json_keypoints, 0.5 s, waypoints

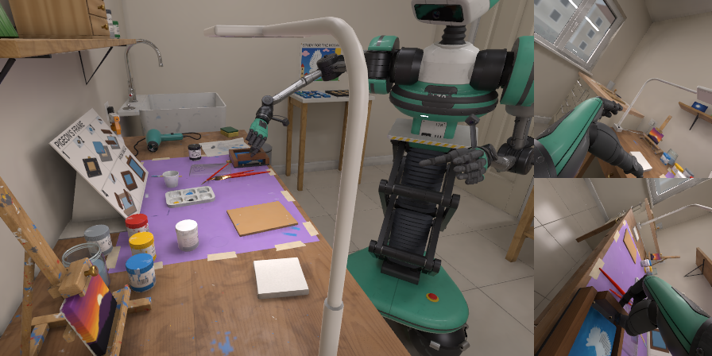R 267 -610 807, 39 -33 -86, 76 64 10, 2, tips 14 34 124, 17 58 126, 6 44 67, -10 40 59, -21 38 54. L 475 43 962, 65 -75 -12, -74 -58 -35, 96, tips 15 12 123, 21 -106 124, 4 -106 125, -13 -107 122, -28 -104 102. Base. Camera 1264 32 1223, -79 -46 -41, -50 87 1
{"right": {"points": [220.5, -571.0, 909.9, 258.7, -617.2, 805.4, 275.5, -603.0, 807.6], "thumb": [13.8, 34.2, 123.9], "index": [17.0, 58.5, 125.6], "middle": [6.4, 44.3, 66.8], "ring": [-9.8, 40.5, 58.7], "little": [-20.6, 38.0, 54.2]}, "left": {"points": [397.3, 133.6, 976.8, 432.3, 9.8, 941.8, 517.7, 76.7, 982.7], "thumb": [15.1, 12.0, 123.1], "index": [21.1, -105.6, 124.2], "middle": [4.0, -106.2, 125.3], "ring": [-12.6, -106.9, 121.5], "little": [-28.1, -104.4, 102.2]}, "base": [0.0, 0.0, 0.000]}

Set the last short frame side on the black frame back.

{"right": {"points": [220.4, -571.3, 897.9, 259.3, -616.7, 793.4, 274.5, -603.8, 795.4], "thumb": [18.1, 61.4, 112.3], "index": [20.7, 31.3, 112.4], "middle": [6.4, 44.3, 67.4], "ring": [-10.1, 40.0, 58.7], "little": [-19.9, 37.9, 54.4]}, "left": {"points": [397.3, 133.7, 976.8, 432.2, 9.9, 941.9, 517.7, 76.8, 982.8]}, "base": [0.0, -0.2, 0.000]}
